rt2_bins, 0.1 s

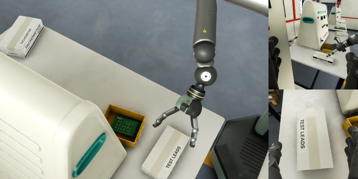R 500 -437 837, 70 -2 -71, -2 -100 1, 126, tips 0 -74 145, 23 73 147, 0 72 147, -23 73 147. L 503 19 1113, 37 -93 -7, -93 -37 -2, 126, tips 0 76 145, 23 -74 147, 0 -74 147, -23 -74 147. Camera 987 -334 1755, -50 -29 -81, -54 84 3

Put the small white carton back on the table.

0 118 128 136 128 128 128 0 128 128 128 128 128 128 128 128 128 128 128 128 128 128 128 128 128 128 0 128 128 128 128 128 128 128 128 128 128 128 128
